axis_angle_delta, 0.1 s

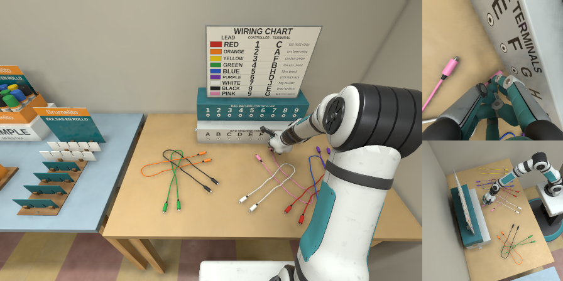R 657 -106 877, 49 8 -87, 14 -99 -1, 18, tips 0 23 109, 10 -3 147, 11 18 146, 4 -6 127, 22 9 82. Base. Head 0 45. Camera 24 186 1557, 71 0 -71, 0 -100 0

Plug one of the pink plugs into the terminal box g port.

position: 0.0 0.0 0.0; gripper: 2.7; thumb: 0.0 0.5 -1.0; index: 0.0 0.0 0.0; middle: 0.2 0.0 0.1; ring: 0.5 -0.7 -1.1; little: -0.2 -0.2 1.1
